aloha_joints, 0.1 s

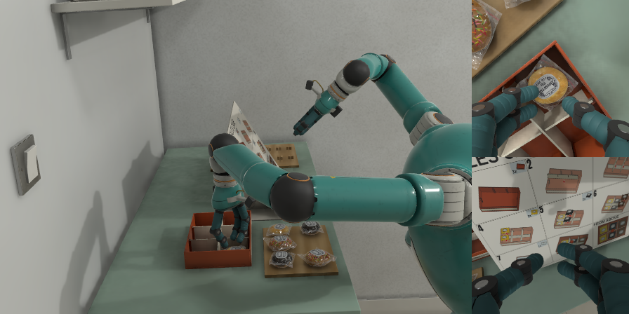R joints 148 87 -76 137 -93 91 -4, 462 -190 230, 71 -3 -71, -5 -100 -1, 15, tips 0 -16 145, 12 16 147, -12 15 147. L joints 118 66 -74 90 -80 94 116, 565 197 55, 1 -1 -100, 43 90 -1, 26, tips 0 21 145, 12 -21 147, -12 -22 147. Torso joints 361. Base. Camera 142 1418 671, 29 -91 -30, -96 -29 -6
[2.059, 1.152, -1.295, 1.573, -1.391, 1.633, 2.025, 0.20, 0.000, 0.021, 0.145, 0.012, -0.021, 0.147, -0.012, -0.022, 0.147, 2.583, 1.514, -1.330, 2.397, -1.627, 1.580, -0.069, 0.12, 0.000, -0.016, 0.145, 0.012, 0.016, 0.147, -0.012, 0.015, 0.147, 0.361, 0.000, 0.000, 0.000]

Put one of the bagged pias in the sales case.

[2.071, 1.129, -1.294, 1.532, -1.392, 1.646, 2.010, 0.17, 0.000, 0.020, 0.145, 0.012, -0.018, 0.147, -0.012, -0.019, 0.147, 2.583, 1.513, -1.330, 2.397, -1.626, 1.580, -0.069, 0.12, 0.000, -0.016, 0.145, 0.012, 0.016, 0.147, -0.012, 0.015, 0.147, 0.361, 0.000, 0.000, 0.000]
